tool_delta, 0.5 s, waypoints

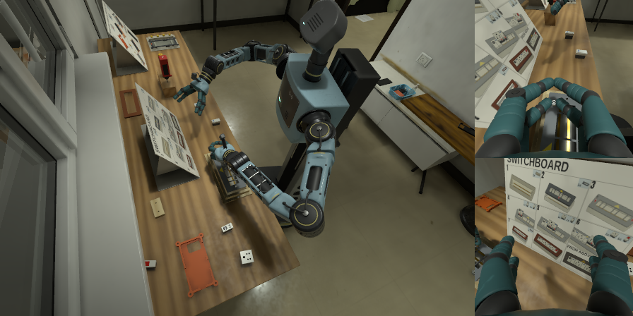R -165 734 805, -51 53 -67, -80 0 60, 112, tips 19 -66 131, 19 66 131, -19 66 131, -19 -66 131. L -25 805 620, -41 55 73, 87 0 49, 0, tips 19 6 130, 19 -7 130, -19 -11 131, -19 11 131. Base. Camera 933, 7 81 58, 100 -9 0

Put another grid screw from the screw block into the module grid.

R500500500t500501500i500499500m500499500r500501501 L484534543497501502500t500498499i500504499m500506498r500495498 B500500500
